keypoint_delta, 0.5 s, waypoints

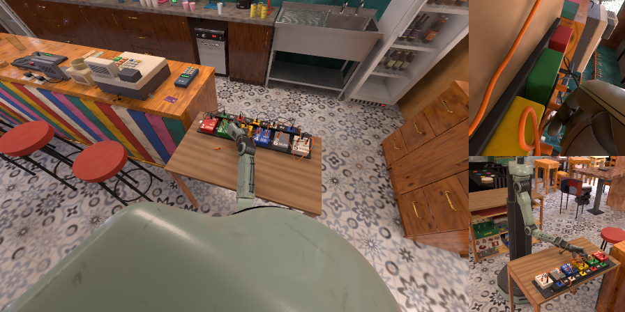R 40 705 682, 41 35 85, -89 -6 45, 15, tips 22 34 129, 23 83 132, 8 52 89, -13 49 80. Base. Head 38 57. Camera 772, 0 84 55, 100 0 0

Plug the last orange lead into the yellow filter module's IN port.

R480430493501543474512543474t500499500i500498499m500500500r500500500 B500500500 E499500
